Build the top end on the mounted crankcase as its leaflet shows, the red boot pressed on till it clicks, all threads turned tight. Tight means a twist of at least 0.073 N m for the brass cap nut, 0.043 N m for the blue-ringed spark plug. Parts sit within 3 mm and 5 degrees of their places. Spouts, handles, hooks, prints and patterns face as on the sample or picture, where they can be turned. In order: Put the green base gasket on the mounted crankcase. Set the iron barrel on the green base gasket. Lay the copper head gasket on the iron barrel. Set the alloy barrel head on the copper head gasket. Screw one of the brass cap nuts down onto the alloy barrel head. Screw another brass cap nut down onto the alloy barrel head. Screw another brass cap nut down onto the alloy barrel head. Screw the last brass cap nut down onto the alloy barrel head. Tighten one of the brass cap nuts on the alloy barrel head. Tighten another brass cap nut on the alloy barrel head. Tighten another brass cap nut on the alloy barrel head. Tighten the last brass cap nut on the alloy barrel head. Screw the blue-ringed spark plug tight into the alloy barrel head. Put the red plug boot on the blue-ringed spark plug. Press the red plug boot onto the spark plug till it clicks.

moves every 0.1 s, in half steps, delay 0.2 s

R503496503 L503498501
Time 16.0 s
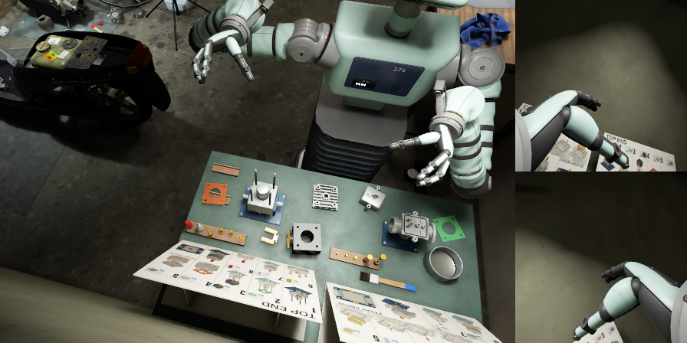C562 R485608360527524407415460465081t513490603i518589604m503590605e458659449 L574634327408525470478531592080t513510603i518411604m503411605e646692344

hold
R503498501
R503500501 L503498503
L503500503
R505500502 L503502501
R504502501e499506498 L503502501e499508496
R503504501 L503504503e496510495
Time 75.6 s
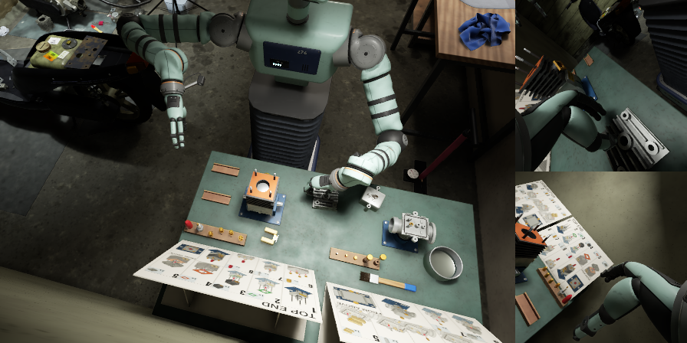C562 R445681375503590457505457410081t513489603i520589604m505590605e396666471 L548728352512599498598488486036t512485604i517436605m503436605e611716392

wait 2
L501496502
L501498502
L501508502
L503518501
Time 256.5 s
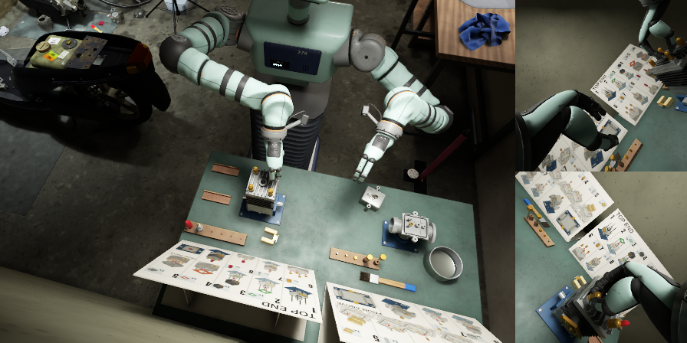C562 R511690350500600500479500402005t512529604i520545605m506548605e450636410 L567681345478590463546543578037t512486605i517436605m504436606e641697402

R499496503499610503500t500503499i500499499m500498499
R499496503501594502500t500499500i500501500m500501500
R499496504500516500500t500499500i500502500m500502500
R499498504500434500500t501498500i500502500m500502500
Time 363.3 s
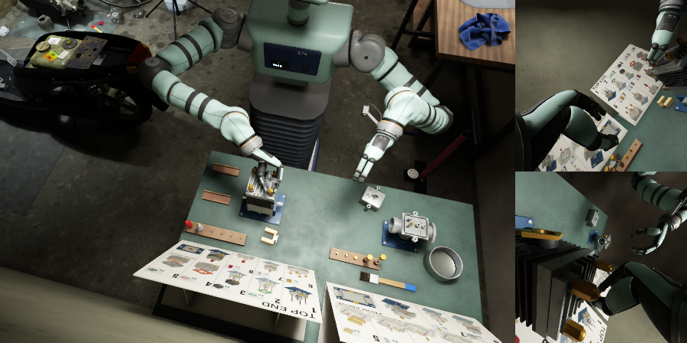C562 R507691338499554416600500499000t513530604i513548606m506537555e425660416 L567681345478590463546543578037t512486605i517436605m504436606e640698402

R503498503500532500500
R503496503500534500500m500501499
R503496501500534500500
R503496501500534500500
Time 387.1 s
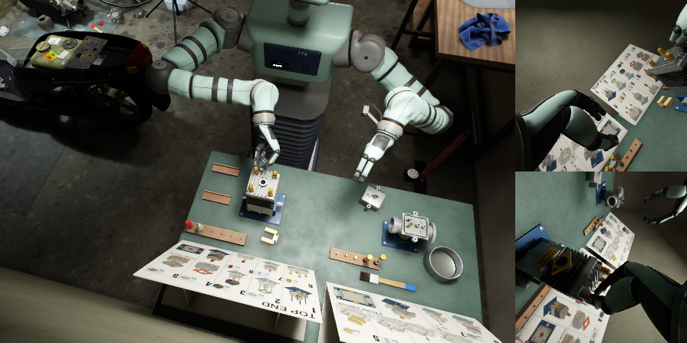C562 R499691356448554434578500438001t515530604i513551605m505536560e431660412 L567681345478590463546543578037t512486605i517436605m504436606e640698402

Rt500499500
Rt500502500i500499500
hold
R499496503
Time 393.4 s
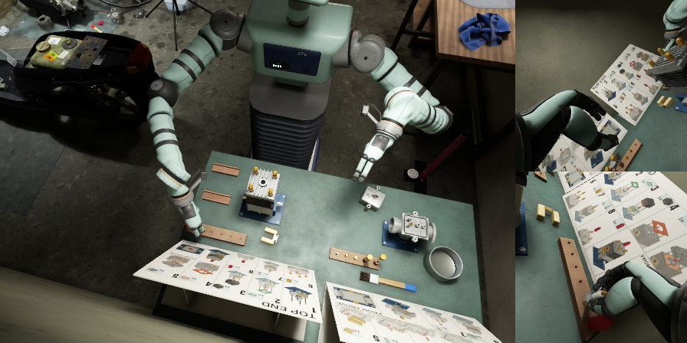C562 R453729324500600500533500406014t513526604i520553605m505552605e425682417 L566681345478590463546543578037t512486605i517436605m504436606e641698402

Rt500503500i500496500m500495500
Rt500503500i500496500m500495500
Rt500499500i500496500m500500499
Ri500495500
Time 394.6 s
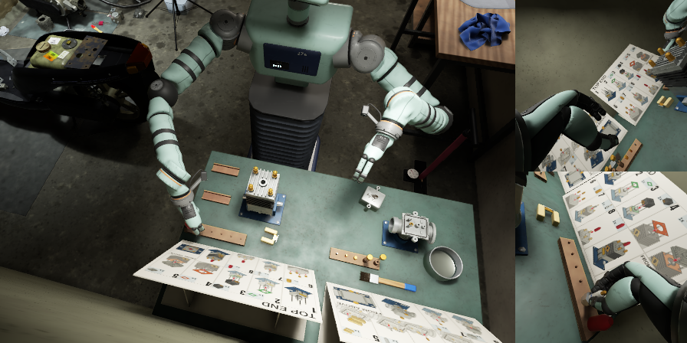C562 R453729324500600500533500406004t514530604i520547605m505545605e425682417 L566681345478590463546543578037t512486605i517436605m504436606e641698402

R504436505500494500500
R518414510500486500500e500456494
R536404517500476500500
R548402523500472500500t500511497i499495499m499494497
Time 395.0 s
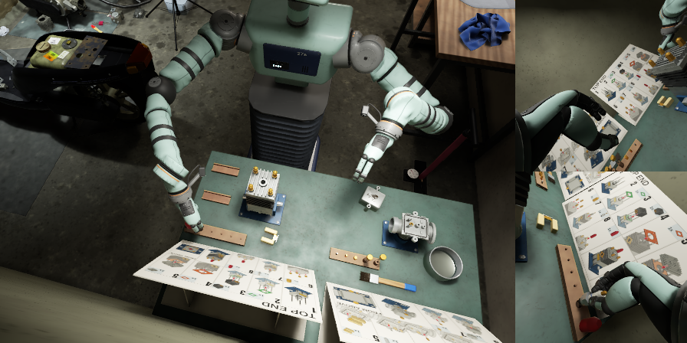C562 R453720324500600500537500407004t514530604i520547605m506545605e424679417 L566681345478590463546543578037t512486605i517436605m504436606e641698402

R558406526500474500500t500512496i499494498m499493496
R562410527500476500500t500512496
R562412527500476500500
R564414526500476500500
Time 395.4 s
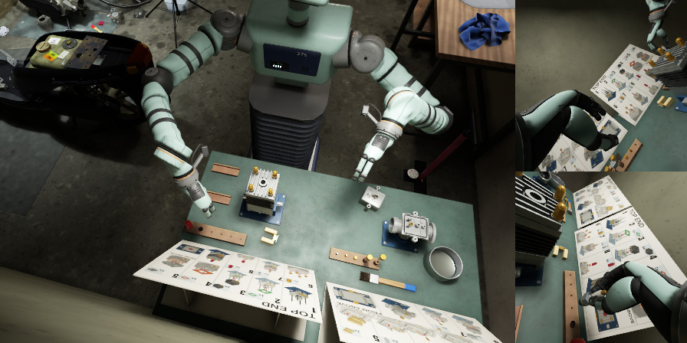C562 R465700329500600500554500416003t514531604i520547605m505545605e425670415 L566681345478590463546543578037t512486605i517436605m504436606e641698402

R567416528502474499500t499512496
R571420528502474499500
R576428531500472500500
R581448537500468500500
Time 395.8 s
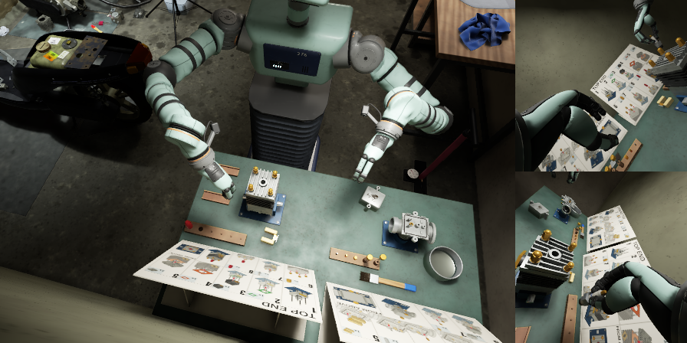C562 R479682334500600500569500428003t514531604i520547605m505544605e429661413 L566681345478590463546543578037t512486605i517436605m504436606e641698402

R580474542499464498500
R569508540499466498500
R552536533500468500500
R526538521500478500500
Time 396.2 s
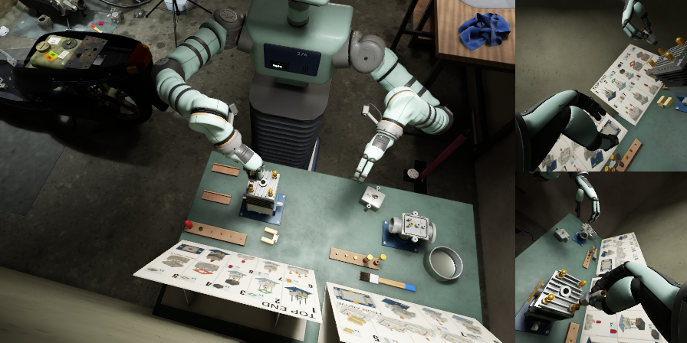C562 R495673341499600499583500444003t513530604i520547605m505544605e437656409 L567681345478590463546543578037t512486605i517436605m504436606e641698402

R510528509502488499500
R501514504501494497500
R497506503
hold
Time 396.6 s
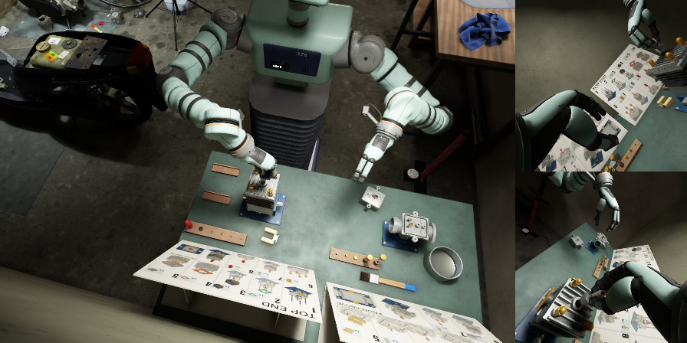C562 R503682345499600500592500460003t513530604i520547605m505544605e439661407 L566681345478590463546543578037t512486605i517436605m504436606e641698402

hold
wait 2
R499498504496500499500
R498502505493500498500
R495502504495500498500
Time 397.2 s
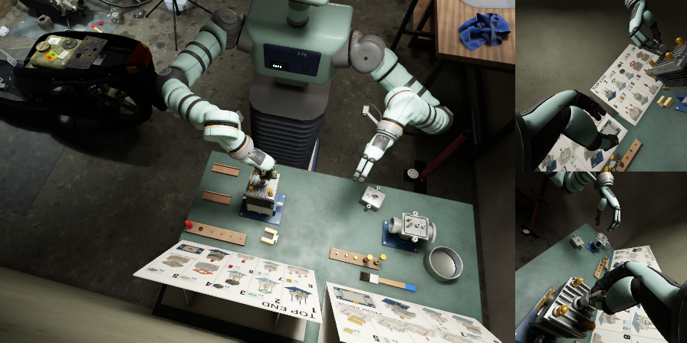C562 R502682345500600500592500460003t513530604i520547605m505544605e439662407 L567681345478590463546543578037t512486605i517436605m504436606e641698402

R497500503
hold
hold
R499498504e502498499
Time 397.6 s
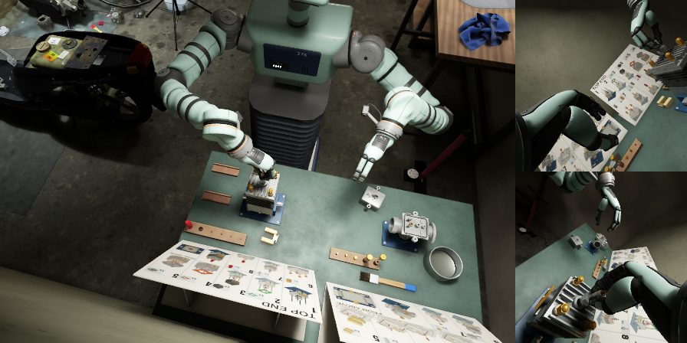C562 R502683345501600496592497460003t513530604i520547605m505544605e437664408 L566681345478590463546543578037t512486605i517436605m504436606e641698402

R499502504499500498500e500500500
R499504503
R497504503
R497506503
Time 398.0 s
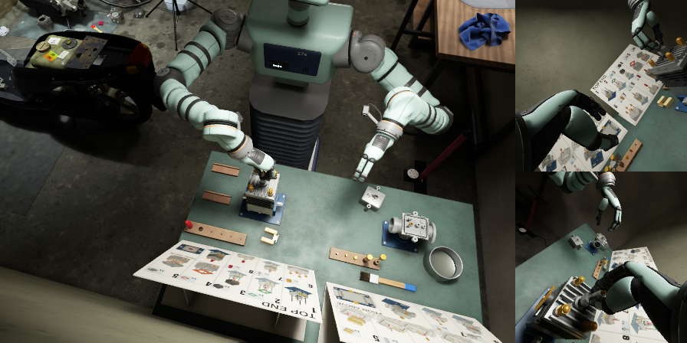C562 R502684345502600496592497460003t513530604i520547605m505544605e436663408 L567681345478590463546543578037t512486605i517436605m504436606e641698402

R499508503
R499506503
hold
hold
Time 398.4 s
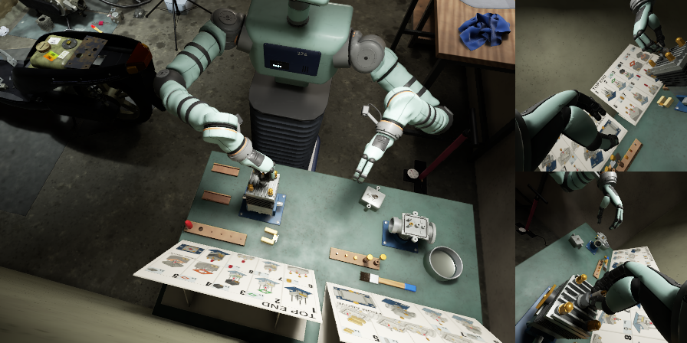C562 R502686345502600496592496460003t513530604i520546605m505544605e436665408 L566681345478590463546543578037t512486605i517436605m504436606e641698402

hold
R499500503503500503500t499513495m499492496
R501500502508506504500t499514495i499494498
R501500502507546502500
R499500503503588501500
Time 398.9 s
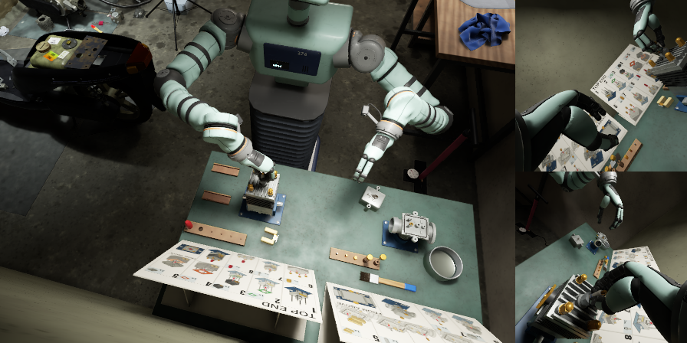C562 R502686345501600497592498460002t513531604i520546605m505544605e436664408 L566681345478590463546543578037t512486605i517436605m504436606e641698402

R499500503500606500500
R501500502500608500500
R501500502500608500500t502514495i498493498
R501498502498610501500
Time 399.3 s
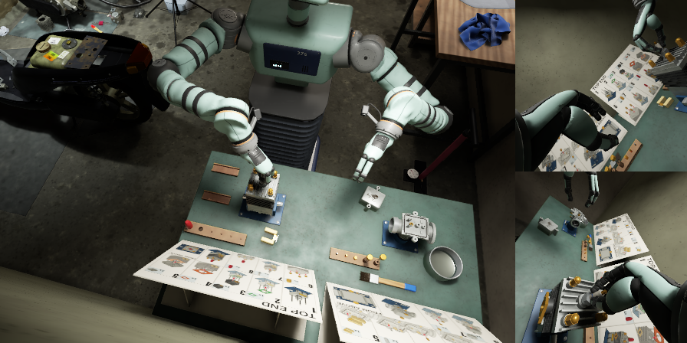C562 R502686345500600500558500418000t511531604i520546605m504542604e433656411 L566681345478590463546543578037t512486605i517436605m504436606e641698402

R501498502498610501500
R500500500500610500500
R500500500501610502500
R498500501501610502500t502511496i499495498m500495498
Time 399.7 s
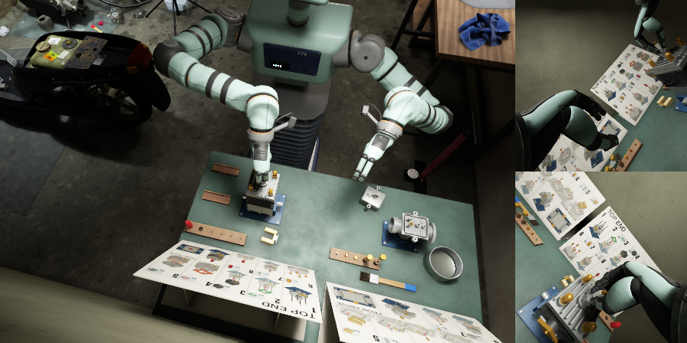C562 R502686346500600500479500402000t511531604i520546605m504542604e444641410 L566681345478590463546543578037t512486605i517436605m504436606e640698402

R498500501499610503500t501504499i500498499m500498499
R498498501499594503500t500499500i500501500m500501500
R499498503500516500500t500499500i500502500m500502500
R499500503500436500500t500499500i500503501m500502500
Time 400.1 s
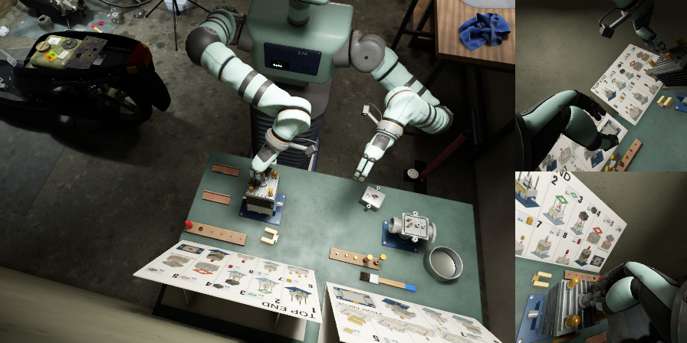C562 R502686345500600500413500450001t511530604i520545605m504542604e469631409 L567681345478590463546543578037t512486605i517436605m504436606e640698402

R497500503500398500500t500498500i500503500m500502500
R499498503500390500500t500495500i500507500m500508501
R501496502500390500500t501493500i500507500m501512501
R501496502499388498500t501496500m501509500
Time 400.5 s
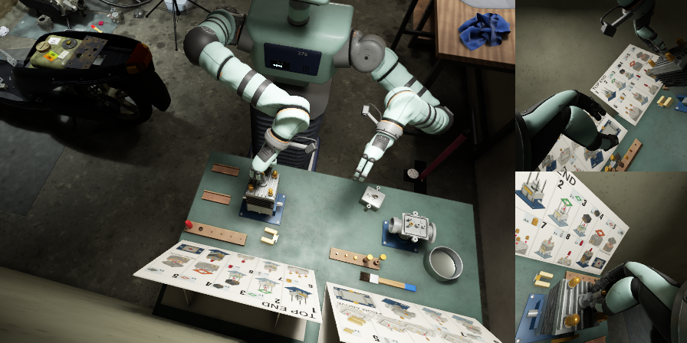C562 R502686345500600500429500429006t511528604i520548606m504544604e461632409 L566681345478590463546543578037t512486605i517436605m504436606e640698402

R499496503499388498500t501499500m501504500
R495496504500390500500t501503500i500499500m501499500
R495496504500390500500
R496496501501390497500t501503500i500496499
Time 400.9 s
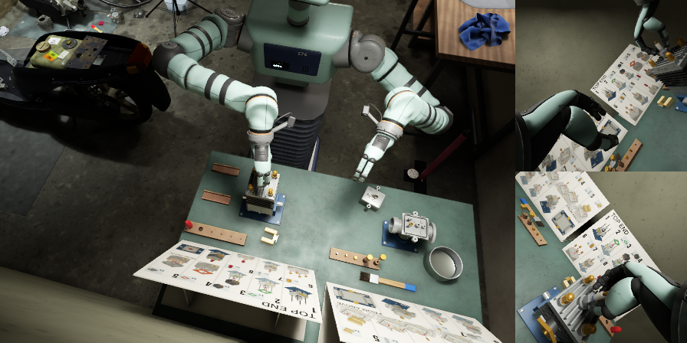C562 R503686345500600500505500400020t512523604i520555606m505555605e439646411 L567681345477590463546543578037t512486605i517436605m504436606e641698402

R498496501501390497500t500505500i500494500m500496500
R500498500499390498500m500496500
R501498502499390498500t500504500i499495500m500495500
R499498504499406498500t500504500i499494500m500495500
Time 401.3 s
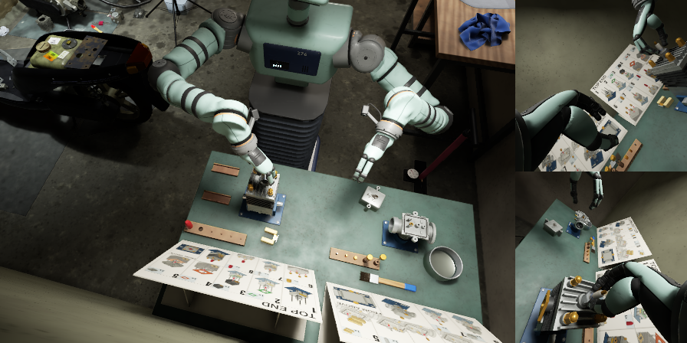C562 R502686345499600501577501436013t513527604i521551605m505553605e434660410 L566681345478590463546543578037t512486605i517436605m504436606e641698402

R499498504500484500500t500499500i500497500m500495500
R499498503499566503500i500499499m500495500
R497498503498602501500m500495500
R498498505499608498500t501509498i499495499m500499499
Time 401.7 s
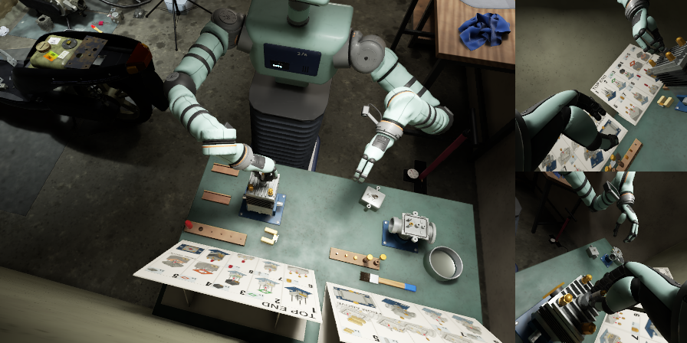C562 R502686345500600501599500484006t513529605i520547606m505547605e442664405 L567682345478590463546543578037t512486605i517436605m504436606e641698402

R499498503499608498500t501515496i498491498m499496497
R499498503500610500500t502518493i498489496m499493495
R499496504498610501500t502517494
R501496502498608501500m500492496
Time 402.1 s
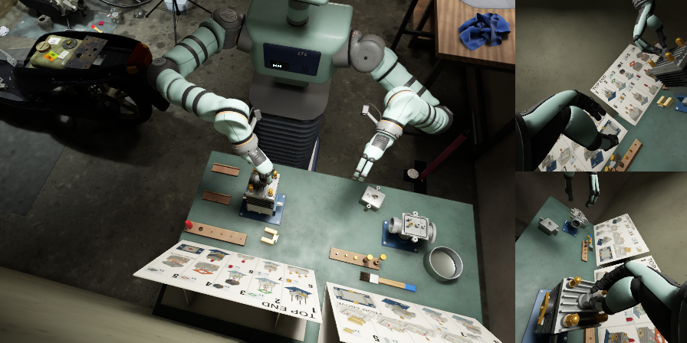C562 R502686345500600501558500418003t512530605i520545606m505546605e433655411 L566681345478590463546543578037t512486605i517436605m504436606e641698402

R501496502500608500500t503516494i497491497m500493497
R501496502500610500500
R501496502498610501500
R501498502499608503500t503513495i497494497m499494497
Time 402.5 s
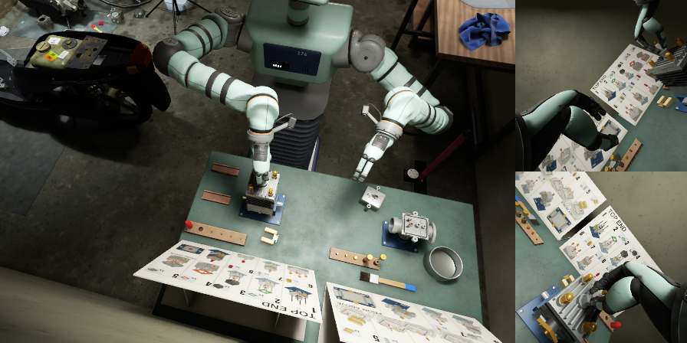C562 R502686345500600501479501402002t511531604i522544605m506546605e445640411 L566681345478590463546543578037t512486605i517436605m504436606e641698402

R498498501501610502500t501504499i499498499m500498499
R498498501500602500500t501500500i500501500m500500499
R499496503498562501500t501499500i501502500m500501500
R499496504500522500500t501499500i501503500m500502500
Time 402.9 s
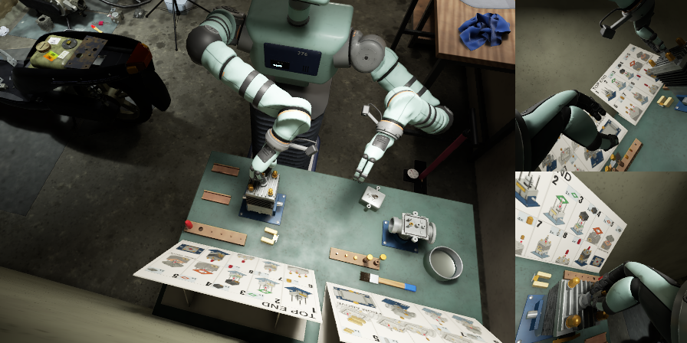C562 R502686345500600500413500450002t510530604i521543605m506546605e469631409 L567681345478590463546543578037t512486605i517436605m504436606e640698402

Rt501498500i500504500m500502500
Rt502495500i500508500m500506500
Rt502492500i500509500m500507500
Rt502495500i499507500
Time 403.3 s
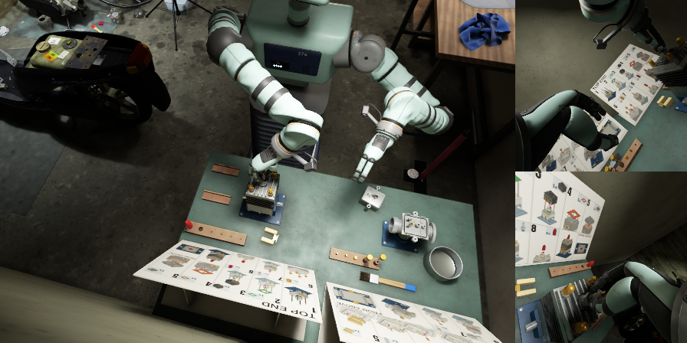C562 R502686345500600500403500476007t510528605i522546605m506548605e479632409 L566681345478590463546543578037t512486605i517436605m504436606e640698402

Rt501499500
R497498503500486500500m499501500
R497498503500446500500
R497498503499408498500t500501500
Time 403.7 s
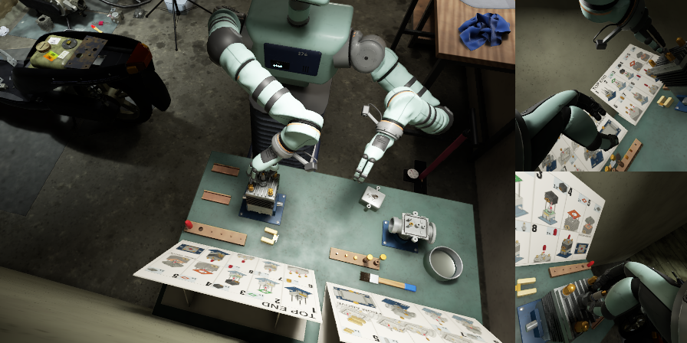C562 R502686345499600500403500476020t512522605i521554605m506555605e479632409 L567681345478590463546543578037t512486605i517436605m504436606e640698402

R497496503499392498500
R499496503499390498500e381548499
R501496502499392498500
R499496503500392500500
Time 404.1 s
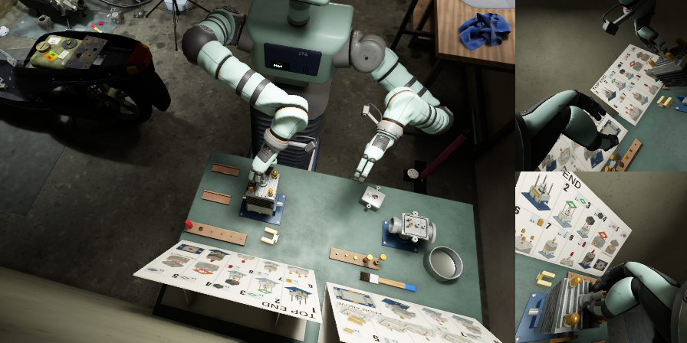C562 R502686345499600500433500426019t513523605i521555605m505555605e460632410 L567681345477590463546543578037t512486605i517436605m504436606e640698402

R499496503500392500500
R499498503501392497500t500501500
R497498503501390497500t501506498i499497499m500497499
R496498501499390498500t500504500i499497500m500497500
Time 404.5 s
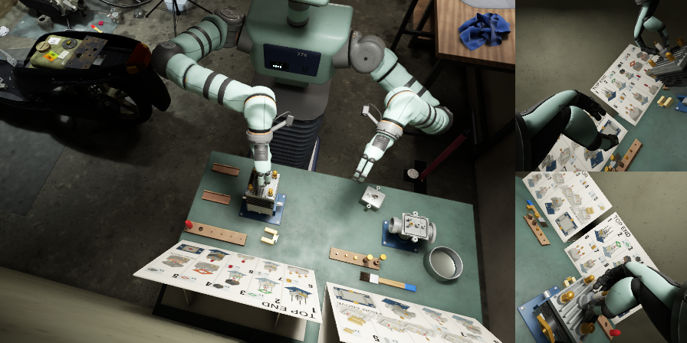C562 R503686345499600500509500400019t513523605i521555605m505555605e439646411 L567681345478590463546543578037t512486605i517436605m504436606e641698402

R498498501499392498500t500504500i500496500m500495500
R500498500502392499500i500497501
R501498502502390499500t500503500i500496500m500495500
R501498504499416498500t500504500i500495500m500495500
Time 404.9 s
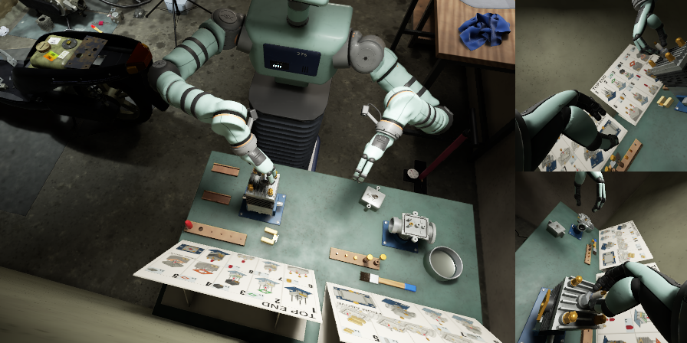C562 R502686345500600500579500439012t513527604i520552605m505552605e434660410 L566681345478590463546543578037t512486605i517436605m504436606e641698402

R501498504497500499500t500502500i500494500m500495500
R499498504499576503500t500499500i500495500m500495500
R496498506501606502500t500503500m500499500
R498498505500608500500t501509497i499497498m500498498
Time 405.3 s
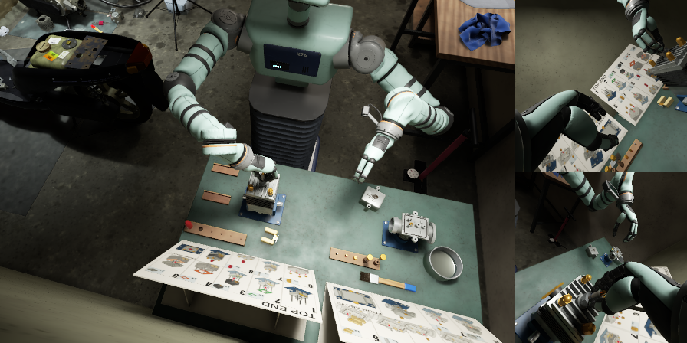C562 R503686345501600500598500481006t513528605i520547606m505546605e442664406 L567682345478590463546543578037t512486605i517436605m504436606e641698402

R499498503498608501500t502515495i498494497m500495496
R501498502498610501500t502517493i498493496m499492495
R501498502497610499500t502516494i498493497
R501496502499608498500
